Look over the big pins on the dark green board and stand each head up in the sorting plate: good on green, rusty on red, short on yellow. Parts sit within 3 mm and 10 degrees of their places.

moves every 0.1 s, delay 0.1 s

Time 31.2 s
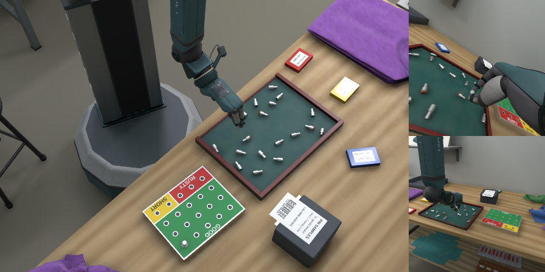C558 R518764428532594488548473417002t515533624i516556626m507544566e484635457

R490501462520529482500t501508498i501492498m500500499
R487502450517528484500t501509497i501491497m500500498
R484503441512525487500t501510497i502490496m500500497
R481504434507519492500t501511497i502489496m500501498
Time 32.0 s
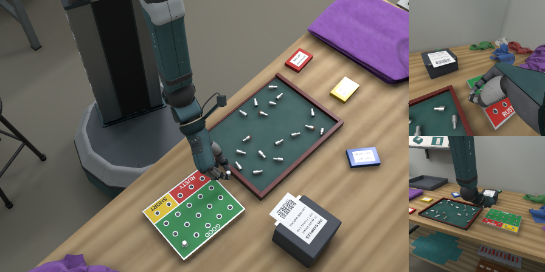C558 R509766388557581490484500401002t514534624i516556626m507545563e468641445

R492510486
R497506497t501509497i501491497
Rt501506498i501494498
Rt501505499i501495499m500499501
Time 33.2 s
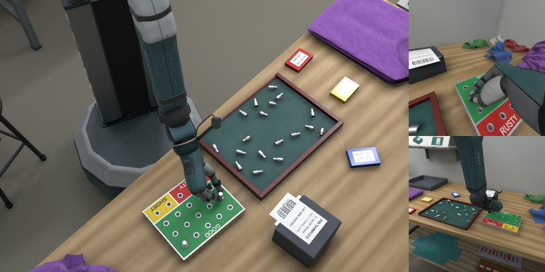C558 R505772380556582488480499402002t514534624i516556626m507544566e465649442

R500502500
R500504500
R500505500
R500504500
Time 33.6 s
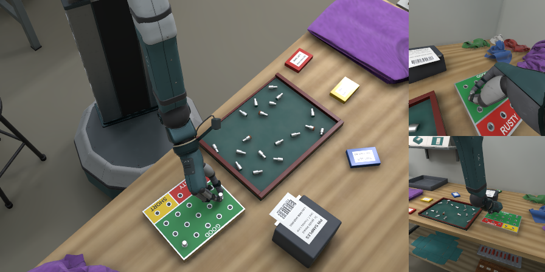C558 R505773380556582488480499402002t514534624i516556626m507544566e465650442

hold
hold
hold
R500501500t501503499i500497499
Rt499500500i500499500
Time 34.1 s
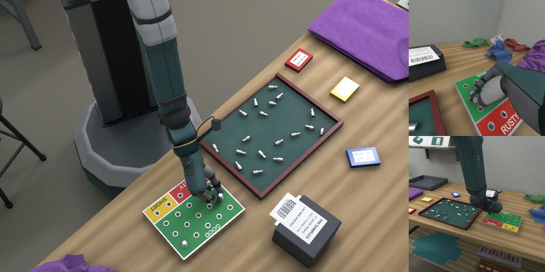C558 R505774380556582487480499402002t514534624i516556626m507544566e465651442

R500501500t500498500i500502500
Rt500495500i500504500
Rt500494500i499508499m500500502
Rt500494500
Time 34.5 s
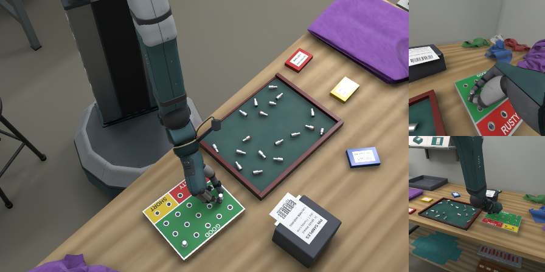C558 R505774379556582487480499402005t515531624i516559626m507544566e465651442

Rt500495500i499504499m500500502
R500499500t500495500m500500502
R500492500
R502484503500499501500t500499500m499500502
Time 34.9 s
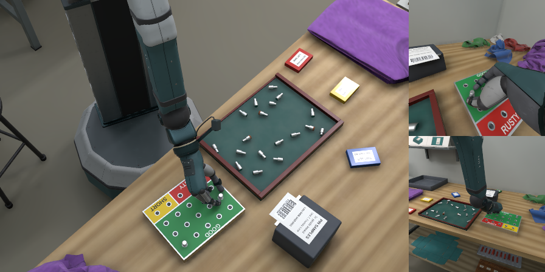C558 R505774380556582488480499402014t515526624i515564625m507544569e465651442

R513480519500491506500t500504500m499500502
R525481538499482513500m500500502
R533487553498475517500m500500502
R535494561498471519500m500500502
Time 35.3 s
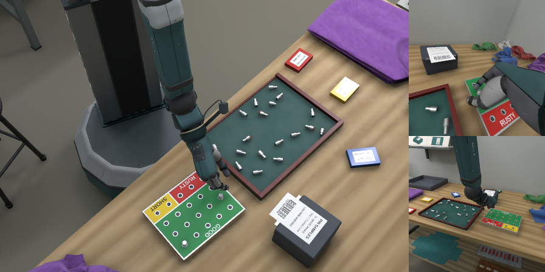C558 R511767390548588495497496400011t515528624i515565625m506544571e468642445

R534501566497468520500m500500502
R531506567497467520500m500500502
R525513562497470517500m500500502
R519517553497474514500
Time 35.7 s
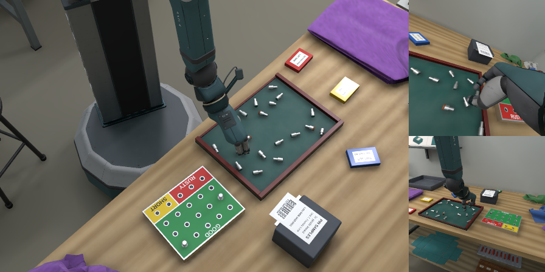C558 R521768412525597505535496406010t515529624i515565625m506544573e480634454

R512516534498483509500
R506512516
hold
hold
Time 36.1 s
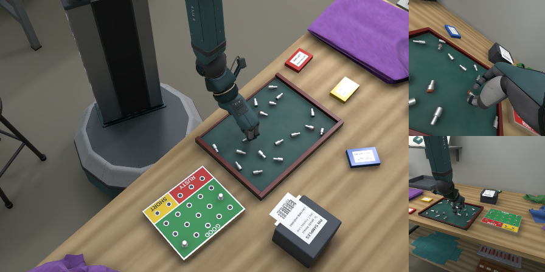C558 R525774427510599507558500418010t515529624i515565625m506544574e486636459

R501500501
hold
R501501499
R502504497
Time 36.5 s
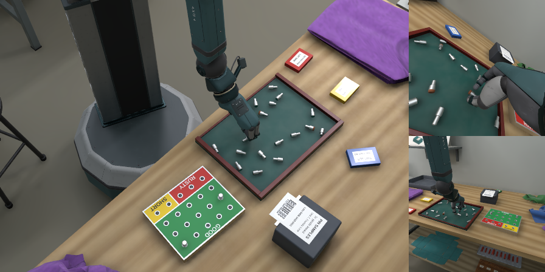C558 R525774427510599507558500418010t515529624i515565625m506544574e487637459

R503507495
R503509496
R501507498
R500504500
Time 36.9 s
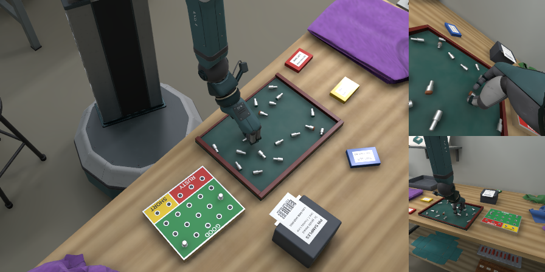C558 R527777426510599507557500418010t515529624i515565625m506544574e487639459

hold
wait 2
Rt500504500i500496500
R500500500
Rt500504500
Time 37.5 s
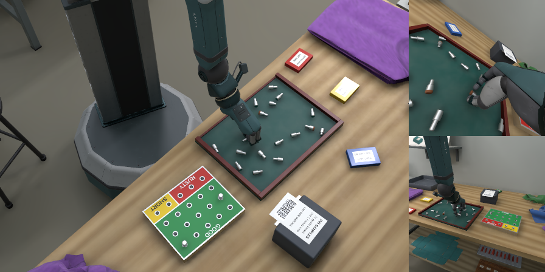C558 R526778426510599507557500418009t515530624i515564625m506544574e487640458

Rt500504500i501496500
Rt500504500i501496500
Rt499504500i500496500
Rt499500500i499500500
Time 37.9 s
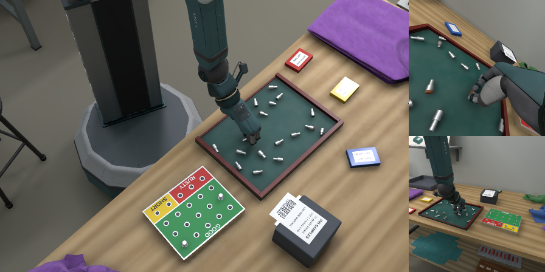C558 R526778426510599507557500418002t516535624i516559625m506544574e487641458

Rm500500499
R500500500499496502500t500500499i500500499
R501500501496489506500t500502500i500498500m500500498
R502500502491480510500
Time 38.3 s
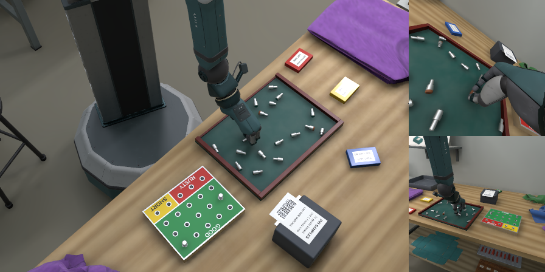C558 R526778426509599506559500419002t515534624i516559625m506544574e487640459

R503501503486472513500
R503501504482468514500
R502502505479466513500
R500502506476467511500t500502499
